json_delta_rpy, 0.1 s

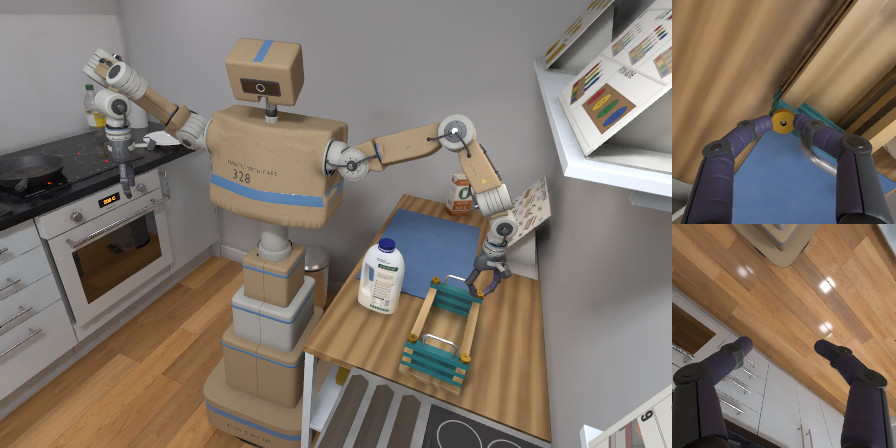R 294 -311 331, 1 0 -100, 80 61 0, 62, tips 0 -40 146, 0 39 147. L 85 710 127, 0 0 -100, 53 -85 0, 17, tips 0 16 145, 0 -17 146. Base. Camera 1076 544 837, -83 -24 -50, -32 94 7

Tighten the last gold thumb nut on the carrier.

{"left": {"position": {"x": -0.2, "y": -0.1, "z": 1.0}, "rotation": {"roll": -0.1, "pitch": 0.1, "yaw": 2.2}, "grip": 0.02, "thumb": {"thumb_x": 0.0, "thumb_y": 16.0, "thumb_z": 9.0}, "index": {"index_x": 0.0, "index_y": -22.0, "index_z": 15.0}}}
